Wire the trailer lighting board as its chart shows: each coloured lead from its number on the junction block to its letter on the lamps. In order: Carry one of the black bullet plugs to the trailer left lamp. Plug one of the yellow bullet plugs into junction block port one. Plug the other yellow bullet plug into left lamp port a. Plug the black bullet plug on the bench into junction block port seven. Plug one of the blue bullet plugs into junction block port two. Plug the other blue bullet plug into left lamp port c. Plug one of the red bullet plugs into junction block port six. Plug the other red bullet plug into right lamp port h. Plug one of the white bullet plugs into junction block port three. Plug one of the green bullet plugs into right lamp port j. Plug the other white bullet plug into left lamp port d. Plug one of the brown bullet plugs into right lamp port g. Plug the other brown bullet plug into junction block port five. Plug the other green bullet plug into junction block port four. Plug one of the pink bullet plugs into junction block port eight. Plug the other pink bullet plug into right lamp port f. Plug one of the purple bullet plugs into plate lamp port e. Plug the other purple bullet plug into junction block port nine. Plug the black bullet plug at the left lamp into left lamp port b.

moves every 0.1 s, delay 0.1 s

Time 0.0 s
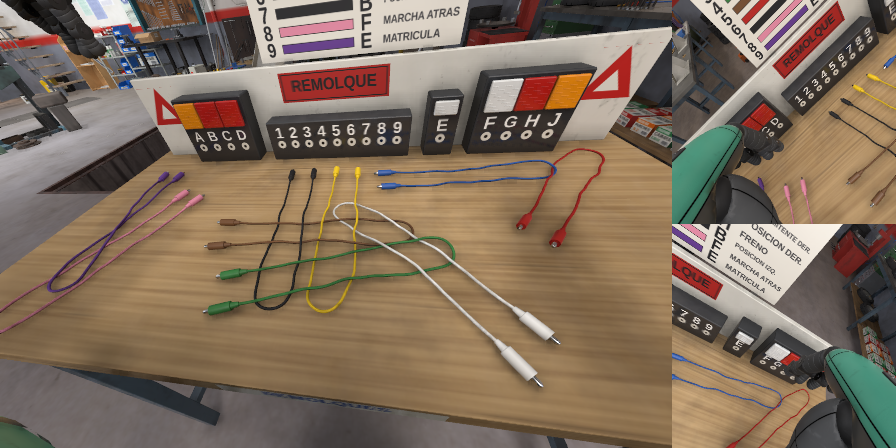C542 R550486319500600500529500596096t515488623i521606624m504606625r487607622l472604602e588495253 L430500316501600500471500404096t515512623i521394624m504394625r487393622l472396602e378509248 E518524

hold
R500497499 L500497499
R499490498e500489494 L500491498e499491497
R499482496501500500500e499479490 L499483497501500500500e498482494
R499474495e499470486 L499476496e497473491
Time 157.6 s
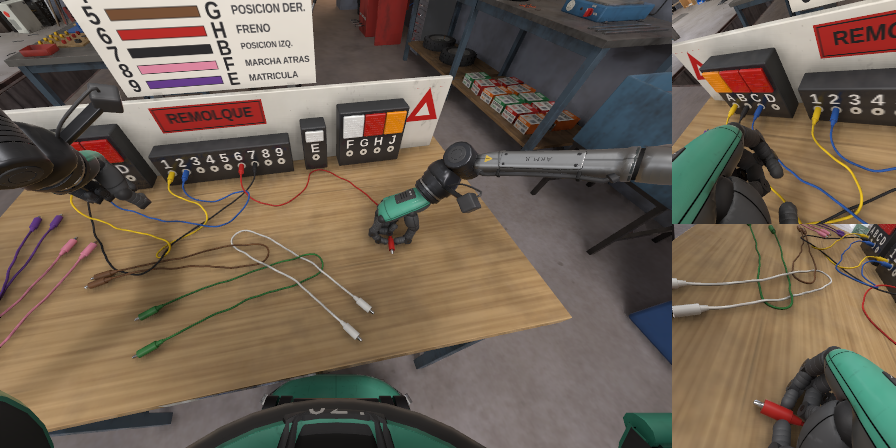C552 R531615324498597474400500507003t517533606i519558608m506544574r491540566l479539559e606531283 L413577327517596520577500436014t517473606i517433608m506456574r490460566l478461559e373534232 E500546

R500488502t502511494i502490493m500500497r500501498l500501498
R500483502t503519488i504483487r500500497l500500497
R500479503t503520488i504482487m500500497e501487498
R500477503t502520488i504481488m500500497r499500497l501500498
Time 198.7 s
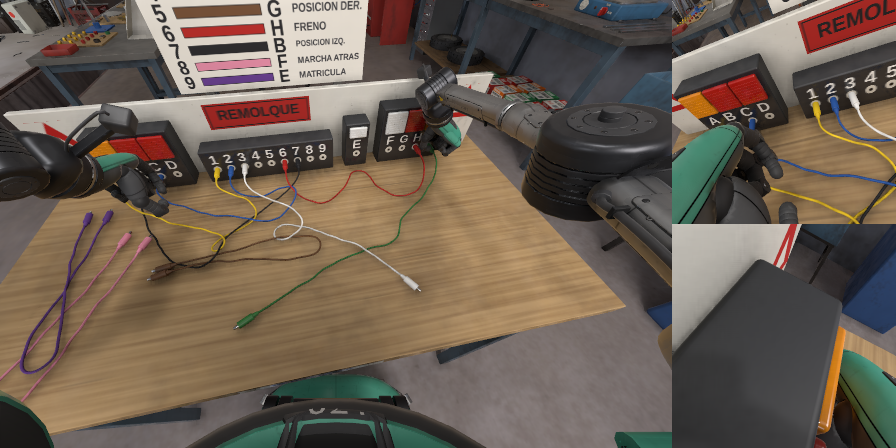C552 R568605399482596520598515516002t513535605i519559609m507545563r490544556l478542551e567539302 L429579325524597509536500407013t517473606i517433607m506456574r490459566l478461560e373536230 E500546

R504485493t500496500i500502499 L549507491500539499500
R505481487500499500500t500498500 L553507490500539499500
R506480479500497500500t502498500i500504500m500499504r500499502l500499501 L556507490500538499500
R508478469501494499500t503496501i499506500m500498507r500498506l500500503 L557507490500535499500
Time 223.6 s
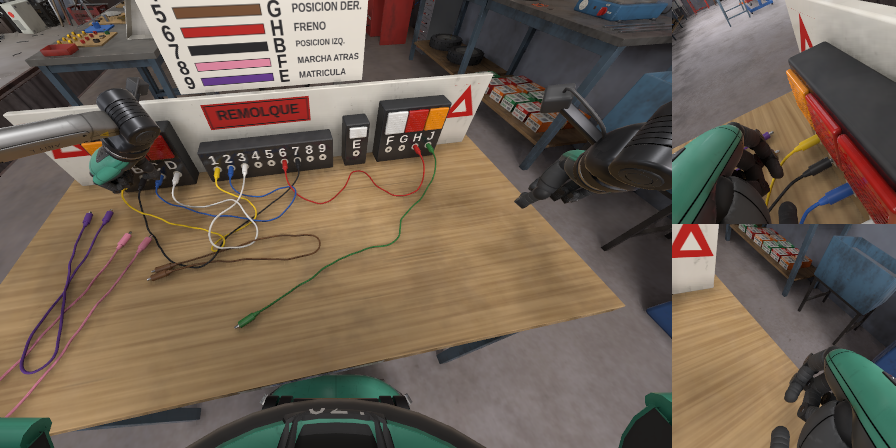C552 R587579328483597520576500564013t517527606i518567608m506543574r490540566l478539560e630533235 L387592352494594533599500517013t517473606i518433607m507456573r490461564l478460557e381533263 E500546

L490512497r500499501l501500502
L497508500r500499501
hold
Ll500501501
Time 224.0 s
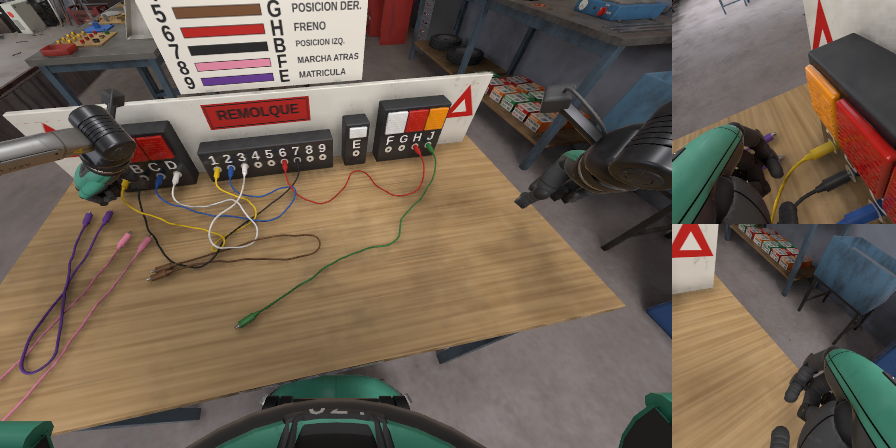C552 R587579328483597520577500564013t517527606i518567608m506543574r490540566l478539560e629533235 L383596351495594535598498517013t517473606i518433607m507457574r490460566l479460559e380533261 E500546

hold
hold
L499502506498500499500t500495500i500504500
L498505512496500499500
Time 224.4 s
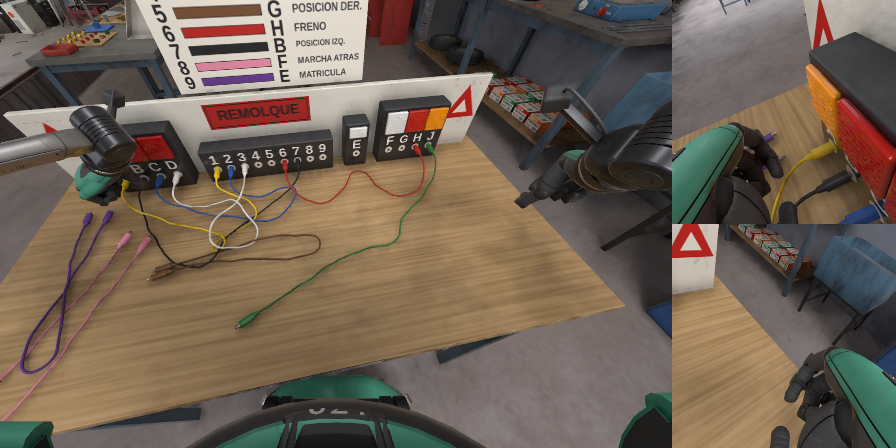C552 R587579328483597520577500564013t517527606i518567608m506543574r490540566l478539560e630533235 L383596351495594535598498517013t517473606i518433607m507457574r490460566l478461560e380533261 E500546

L496509517495499499500i500504500
L496513518494500499500i500503500
L497516515495500499500e512501519
L498516509497500500500t500501499
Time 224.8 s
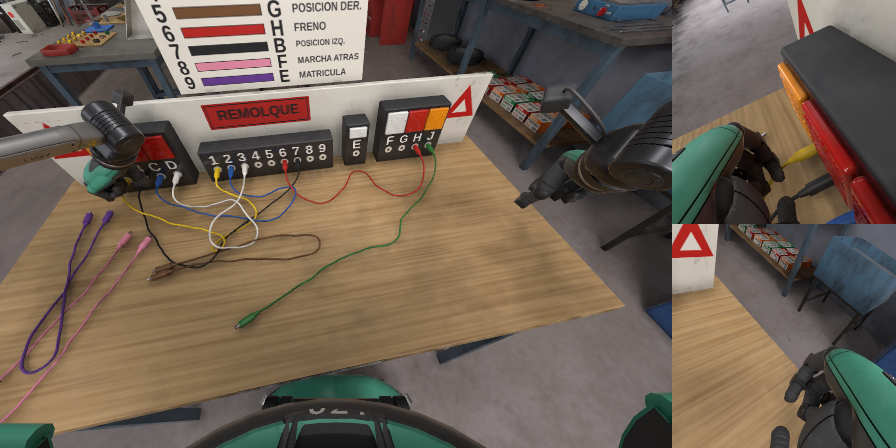C552 R587579328483597520577500564013t517527606i518567608m506543574r490540566l478539560e629533235 L382599356497596529598498518006t517468606i518437607m507457574r490460566l478461560e383534268 E500546

L499512504t501496498i501506498m500500498r500500498l501499498
L499509500t500501500i500501500m500500501r499500500l501500500
L499505499500500500500t501497499i501504498m500500499r500500499l500500499
Lt500501501i500497501m499500502r500500501l500500501
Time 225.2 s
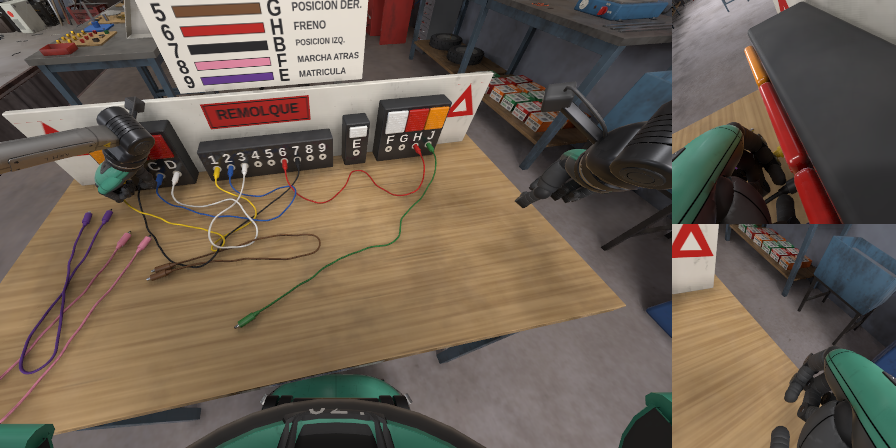C552 R587579328483597520577500564013t517527606i518567608m506543574r490540566l478539560e629533235 L381604359497597526598498518002t518466605i518442607m507457573r490460565l479461559e386535271 E500546

Lt500501501
Lt500500502i500501502
Lt500497501i500504501
Lt500496501
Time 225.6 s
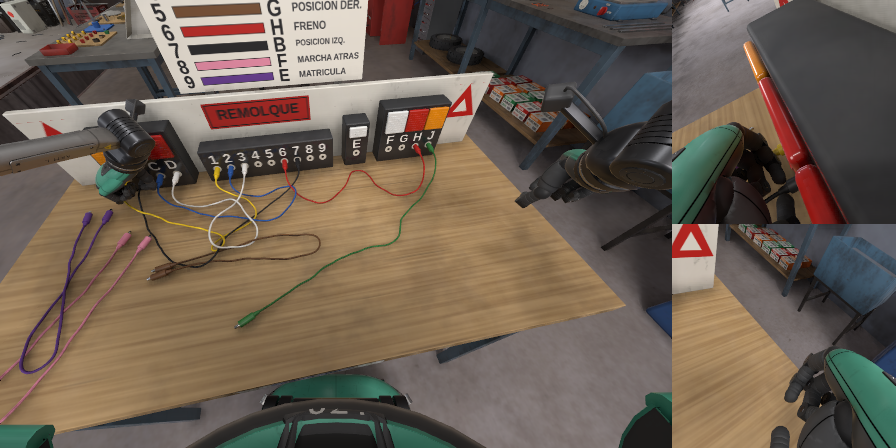C552 R587579328483597520577500564013t517527606i518567608m506543574r490540566l478539560e629533235 L381605358497597526598498518003t518466606i519440607m506457574r490460566l479461560e386535271 E500546

Lt500496500i500505500
Lt500502500i500503500
Lt501494496i502507496m500500498r500500499l500500499
Lt502486490i503514489m500500497r500500497l500500497
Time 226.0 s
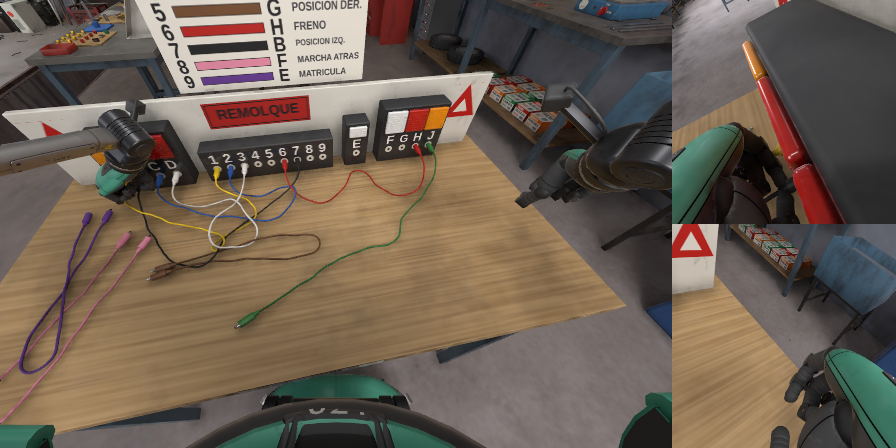C552 R587579328483597520577500564013t517527606i518567608m506543574r490540566l478539560e630533235 L381605358497597526598498518000t517464607i518444609m506457574r490460566l479461560e386535271 E500546

Lt503479486i504518485l501500497
Lt503480487i504519486m501500497r500500497
Li503518488m501500497r500500497l501499498
Lt503482489m500500497l501500498
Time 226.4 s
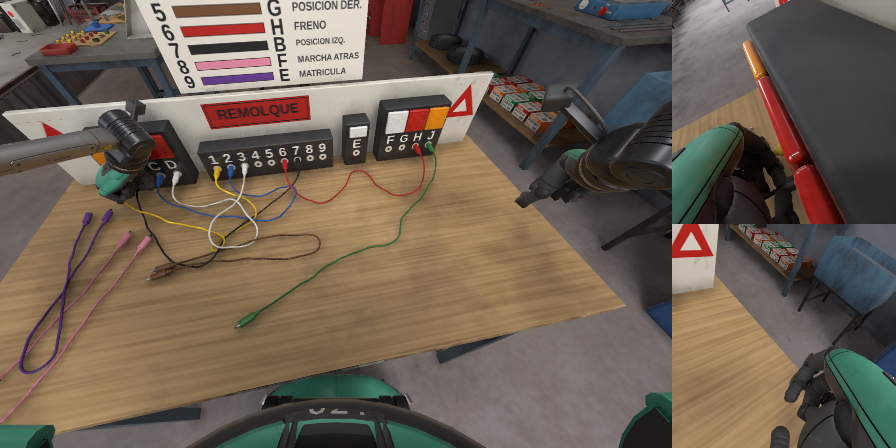C552 R587579328483597520577500564013t517527606i518567608m506543574r490540566l478539560e630533235 L381605358497597526598498518000t518461604i519446606m506457571r490460563l479461557e386535271 E500546

Lm500500497r500500497l500500498
Li504519487m500500497r500500497l500500498
L500497502
L500496503t503481488m500500497r500499497l500499498
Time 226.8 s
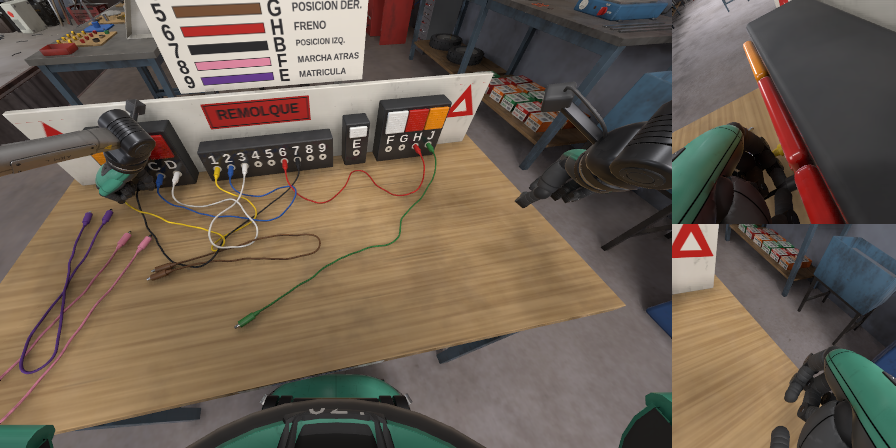C552 R587579328483597520577500564013t517527606i518567608m506543574r490540566l478539560e630533235 L381605358497597526598498518000t518461604i519446607m507457567r490460559l479460554e386535271 E500546

L500496505
L499498507
L500499509m500499498r500499499l500499499
L501499509
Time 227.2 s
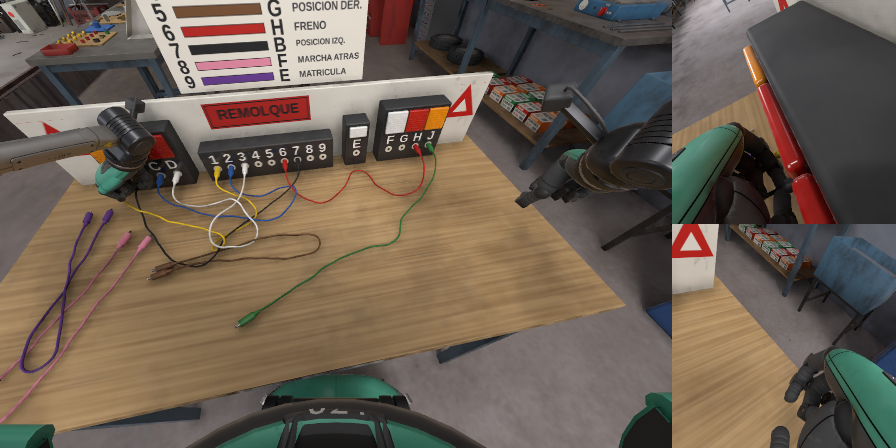C552 R587579328483597520577500564013t517527606i518567608m506543574r490540566l478539560e630533235 L381604359497597525598498518000t516461604i519446607m507457564r490459557l479459552e386535272 E500546

L500499509
L499499509m500499499r499499499
L498499509
hold
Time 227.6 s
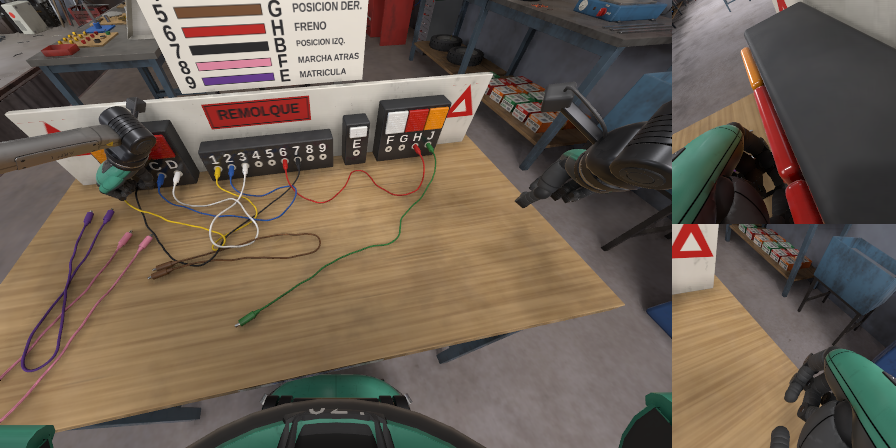C552 R587579328483596520577500564013t517527606i518567608m506543574r490540566l478539560e629533236 L381604360497597525598498519000t515461604i519446607m507455563r490458556l478458551e387535273 E500546

L500498509
L501498509
hold
hold
hold
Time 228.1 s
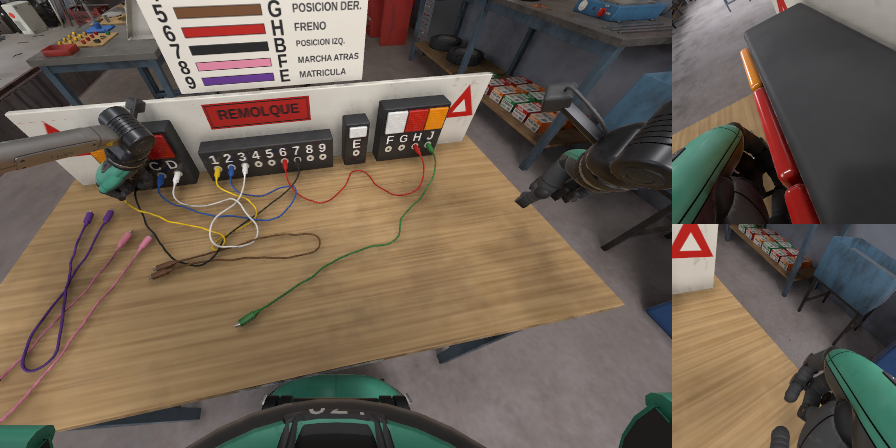C552 R587579328483596520577500564013t517527606i518567608m506543574r490540566l478539560e630533236 L380604360497597526598498519000t515461604i519446607m507455562r490458556l478458551e387535274 E500546

L502498504
L503498501t505482489r500499500
L502499500t504487493i503514491m500501503r500500502l501501501
Lt502497499i501503497m500502507r500501503l501501504
Lt501505502i499495500m500500508r500502508l501502507
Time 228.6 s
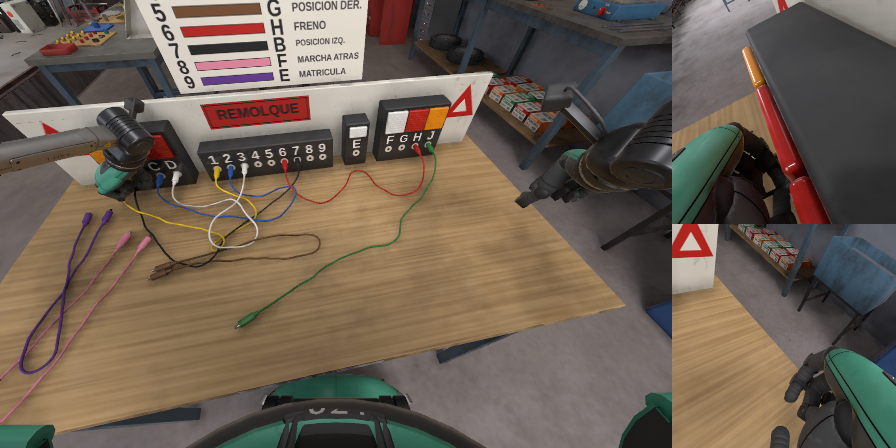C552 R587579328483597520577500564013t517527606i518567608m506543574r490540566l478539560e630533235 L381604359497597526598498519000t516461604i519446608m507455563r490457556l478459552e386535272 E500546

Lt501506502i499494500m500500506r500501505
Lt501506502i499495500l500500503
Lt501503501m500500502r500500502l500500502
Li500499500m500500502r500500502
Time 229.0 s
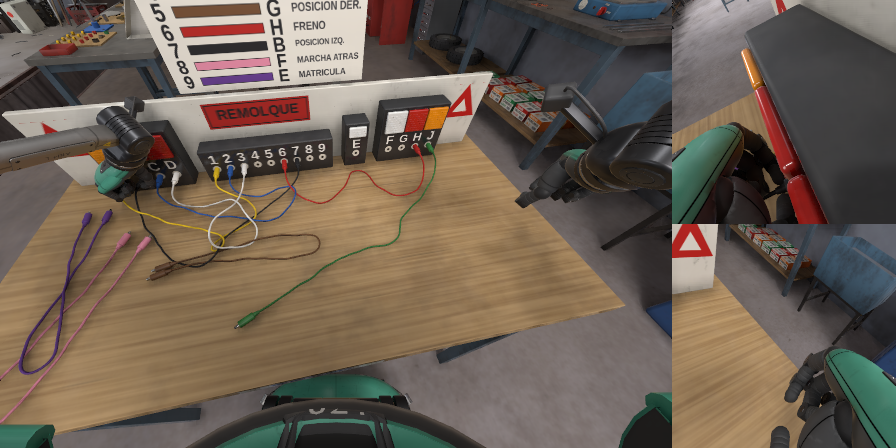C552 R587579328483597520577500564013t517527606i518567608m506543574r490540566l478539560e629533235 L381604359497597526598498518004t517467607i518439608m507456571r490459563l479460558e386535272 E500546

Li500501500r500500502
L501498499t500499499m499500502r500500502
L501496498r500501501
L501490496
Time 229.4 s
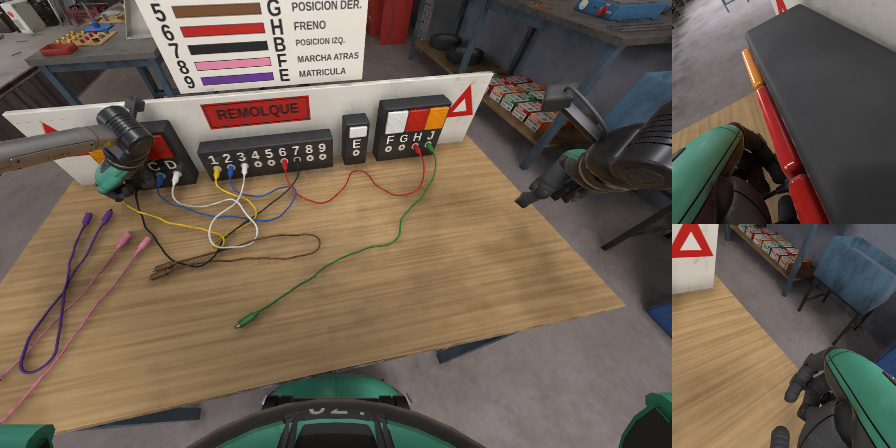C552 R587579328483597520577500564013t517527606i518567608m506543574r490540566l478539560e630533235 L381603359497597526598498518004t518467606i518440608m506456573r490459566l479461560e386535271 E500546

L501485493m500500501
L503480487500502500500
L507477482500505500500t500503500i500497500
L516473474500514500500t499507501i499494500
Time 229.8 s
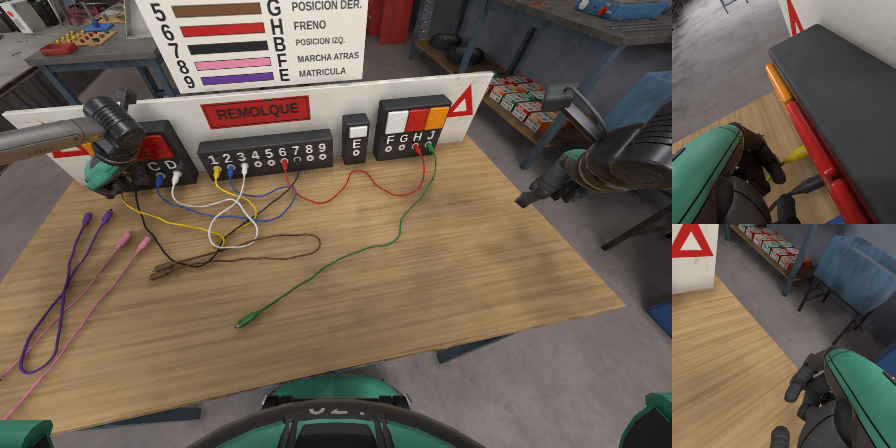C552 R587579328483597520577500564013t517527606i518567608m506543574r490540566l478539560e629533235 L382597355497597526599498516003t518466606i518439608m506456574r490460566l479461560e384533268 E500546

L526470467499523500500
L533470464499531500500
L537473465499535500500t500501500
L539477467500536500500
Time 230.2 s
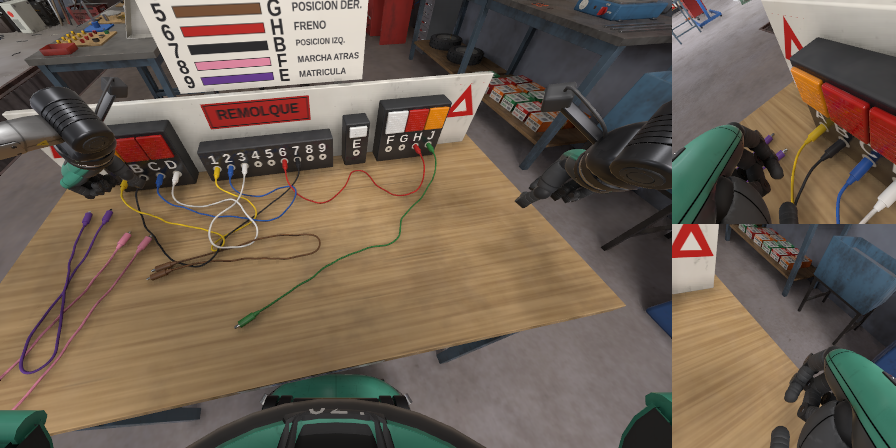C552 R587579328483597520577500564013t517527606i518567608m506543574r490540566l478539560e630533235 L393586343505597526599499483013t517473607i517434608m506456574r490460566l479461560e377531253 E500546

L540481470500535500500
L536485475499530499500
L530489480499523499500
L520493487500513499500
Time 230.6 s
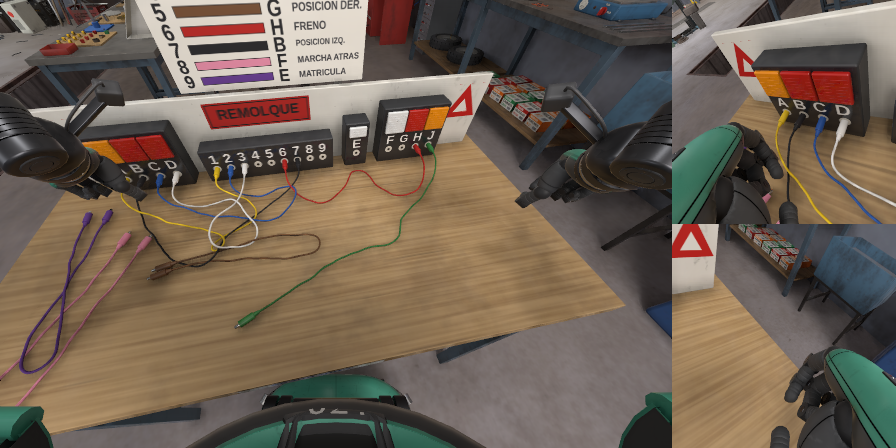C552 R587579328483597520577500564013t517527606i518567608m506543574r490540566l478539560e630533235 L408579331514597521582500443013t517473607i517434608m506456574r490460566l479461560e373532237 E500546

R498500500500499500500 L513496492500506499500
R488501501500496500500 L507498496
R474503503500492500500
R456505505500487500500
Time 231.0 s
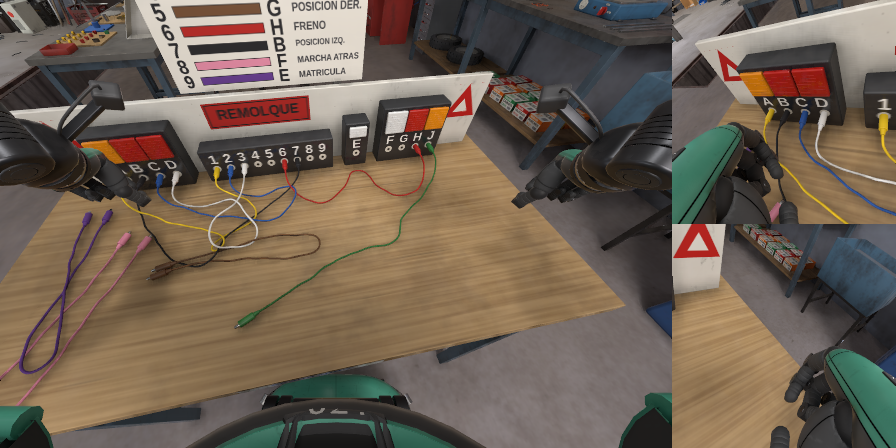C552 R582579329482597519573500568013t517527606i518567608m506543574r490540566l478539560e629532238 L413577328517597520577500436013t517473607i517434608m506456574r490460566l479461560e372532233 E500546

R443506507500483500500
R436507507500481500500e489486545
R436507507500481500500
R436507507500481500500
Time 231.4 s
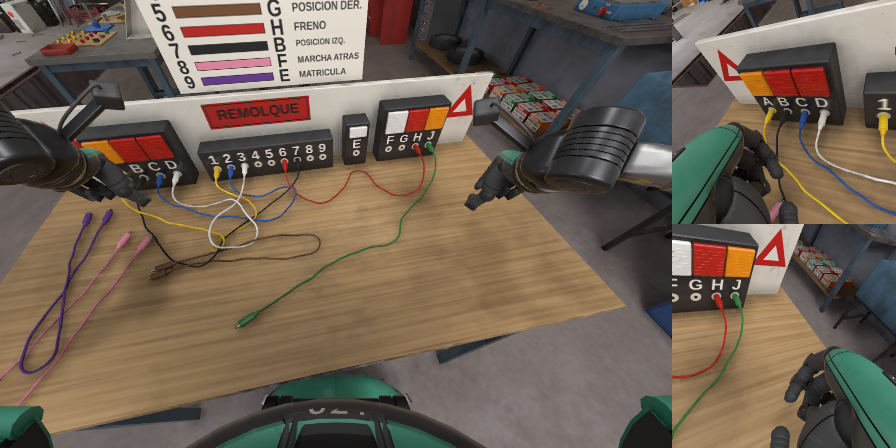C552 R558582331479597514554500584013t517527606i518567608m506543574r490540566l478539560e625527254 L413577328517597520577500436013t517473607i517434608m506456574r490460566l479461560e373532233 E500546

R436508507500482500500
R436508508500482500500e473492548
R436507508501482501500e469492545
R436507508501482501500e467494542
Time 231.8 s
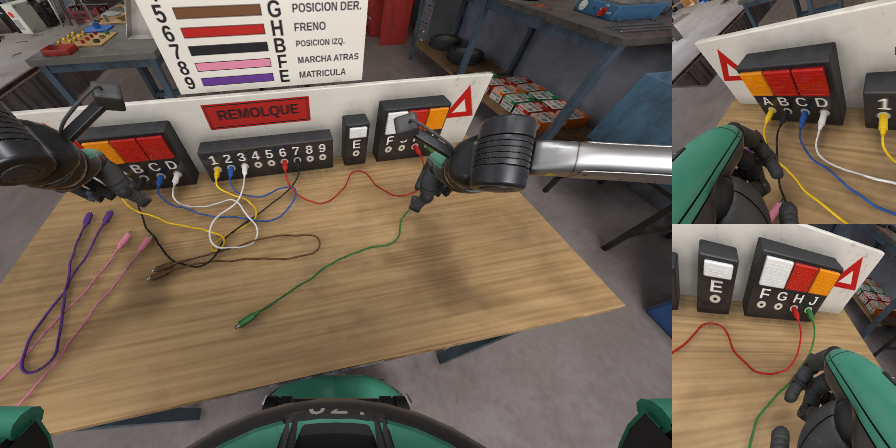C552 R532586334476597508532500595013t517527606i518567608m506543574r490540566l478539560e614524274 L413577328517597520577500436013t517473607i517434608m506456574r490460566l479461560e373532233 E500546

R436508507500482501500e463497540
R436508507500483500500
R436508508500483500500
R436509507500483501500
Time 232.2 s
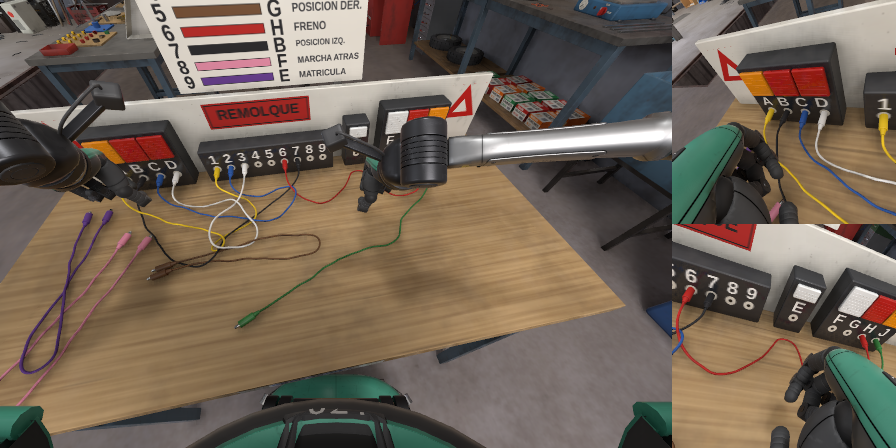C552 R510589336475597503511500599013t517527606i518567608m506543574r490540566l478539560e603523286 L413577328517597520577500436013t517473607i517434608m506456574r490460566l479461560e373532233 E500546

R436509508501484501500
R436509508501484501500
R436509508501485501500e450506520
R437510508500485501500
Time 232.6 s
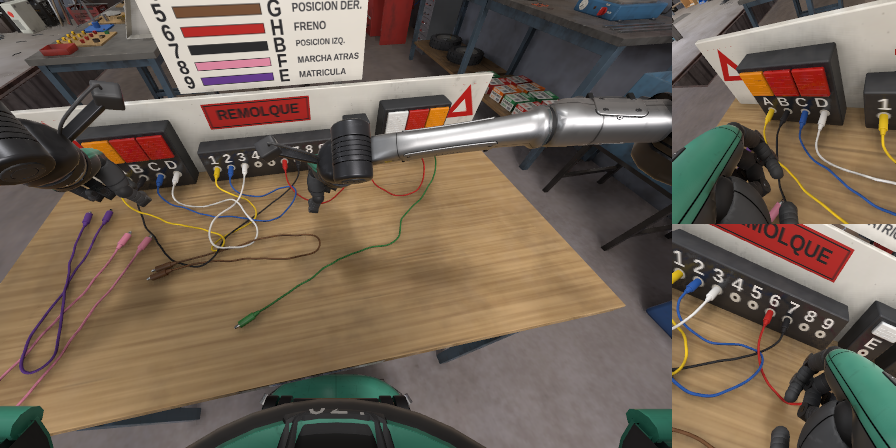C552 R481593338475597496486500599013t517527606i518567608m506543574r490540566l478539560e579526299 L413577328517597520577500436013t517473607i517434608m506456574r490460566l479461560e373532233 E500546

R437511508500486501500
R437513508501488500500
R438513507501490501500
R448513506501493501500
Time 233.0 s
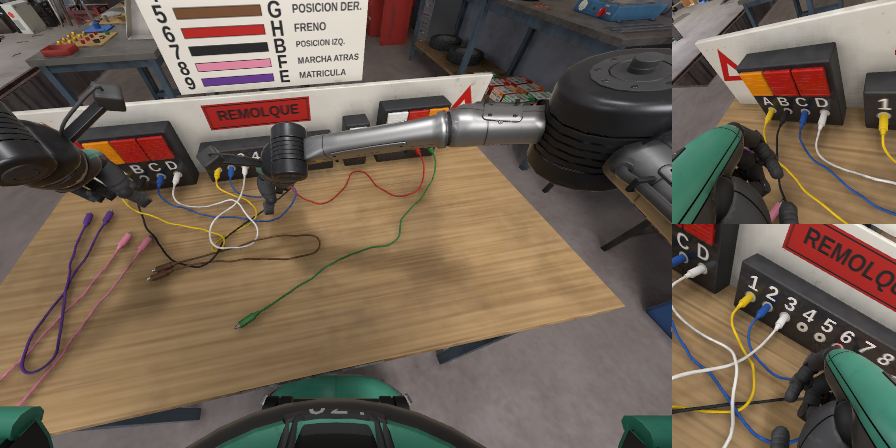C552 R456599341476597491469501595013t517527606i518567608m506543574r490540566l478539560e557531303 L413577328517597520577500436013t517473607i517434608m506456574r490460566l479461560e373532233 E500546

R461512505e463518498
R477510505e477518497
R488508503e487516498
R496504503e495509499
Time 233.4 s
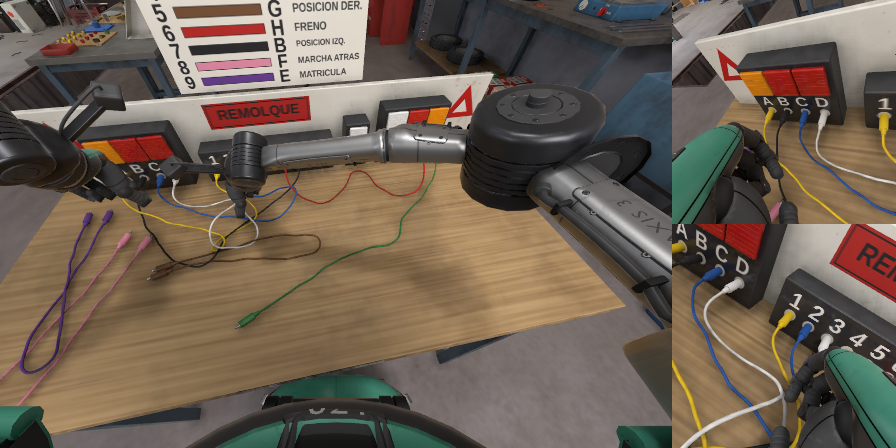C552 R444603342476597491466500594013t517527606i518567608m506543574r490540566l478539560e546536302 L413577328517597520577500436013t517473607i517434608m506456574r490460566l479461560e373532233 E500546

R499503501
hold
hold
hold
B496500500
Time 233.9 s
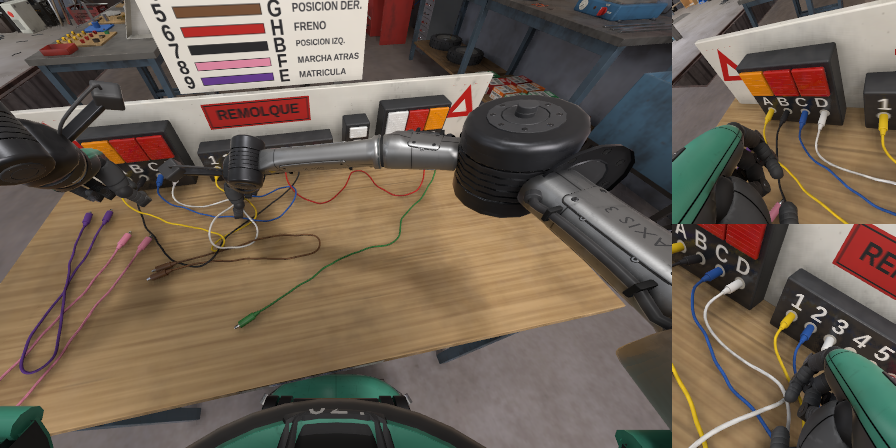C552 R443603342476597491466500594013t517527606i518567608m506543574r490540566l478539560e545538302 L413577328517597520577500436013t517473607i517434608m506456574r490460566l479461560e373532233 E500546

B484497500
B468494500
B453491500
B446490500
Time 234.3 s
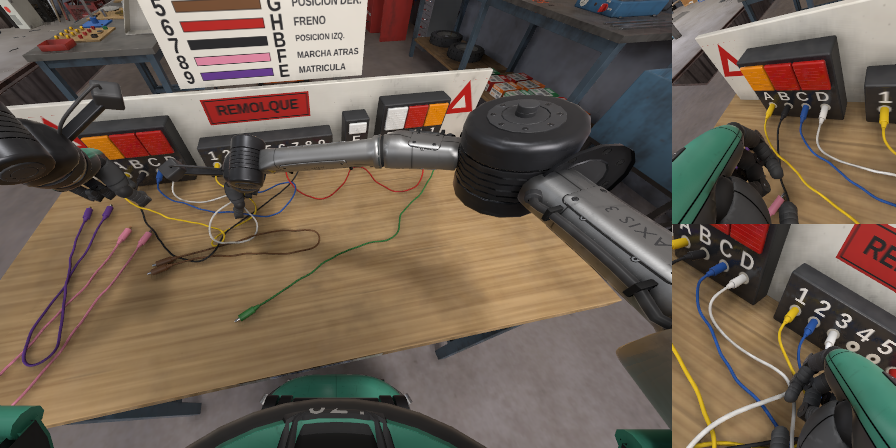C553 R444604341476597491466501594013t517527606i518567608m506543574r490540566l478539560e546538297 L413578328517597519577499436013t517473607i517434608m506456574r490460566l479461560e374532228 E500546

B446490500
B454492500
B467494500
B484497500
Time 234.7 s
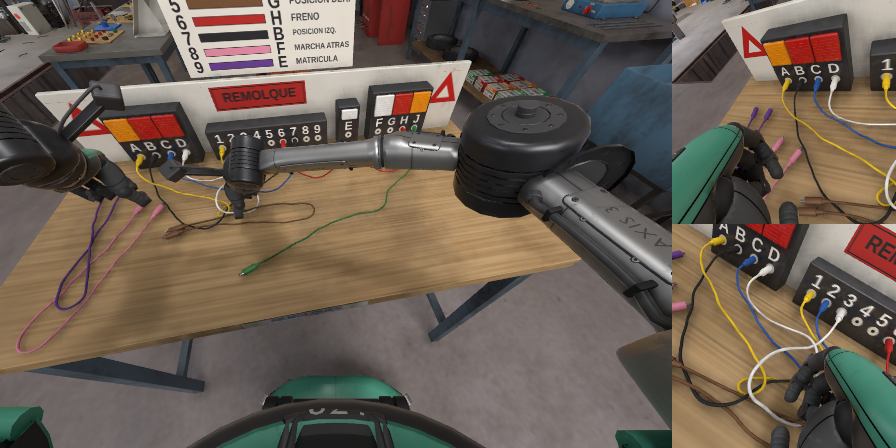C552 R443603343475597492466499594013t517527606i518567608m506543574r490540566l478539560e545538302 L413577329517596521577500436013t517473607i517434608m506456574r490460566l479461560e373533234 E500546

hold
hold
hold
hold
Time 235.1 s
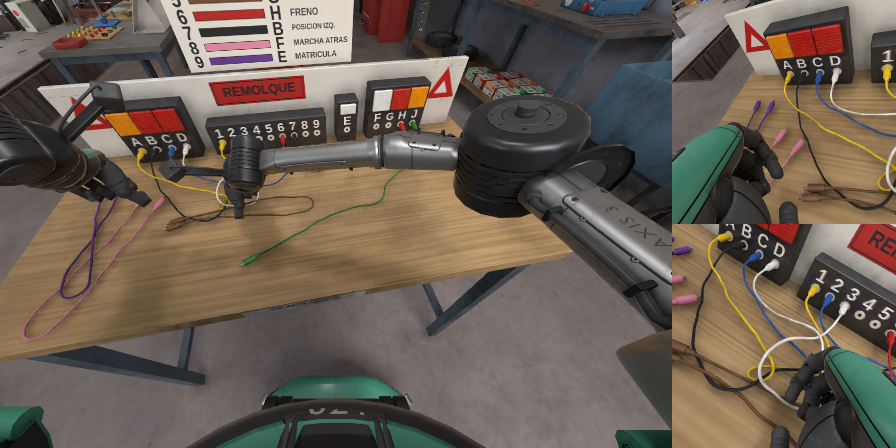C552 R444604342476597491466500594013t517527606i518567608m506543574r490540566l478539560e545538301 L413577328517597520577500436013t517473607i517434608m506456574r490460566l479461560e373532233 E500546

hold
R501515500t501503500i500498500e500517498
R501530502t501505499i501495498m500501499r500500499l501500499e500532495
R501532501t501502500i500498500m500501500r499500500l501500500e499533495
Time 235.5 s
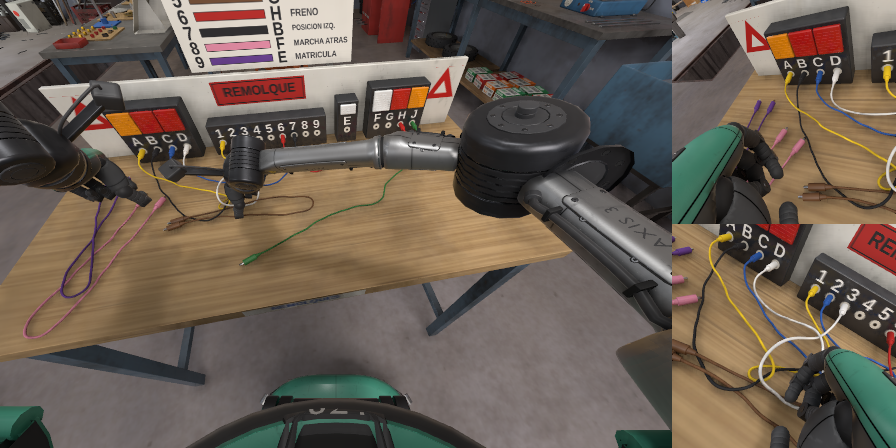C552 R444607342476597491466500594011t517528606i518566608m506543574r490540566l478539560e545544301 L413577328517596520577500436013t517473607i517434608m506456574r490460566l479461560e373532234 E500546

R501519500t500502499i500497499e499521496
R500510499t501507497i501492497m500500498r500501498l500501498e500514497
R501506500t500500501i500500501m500500501r501500500l500501500e500511497
Rt501503499i501495499m500500499r500500499l500500499
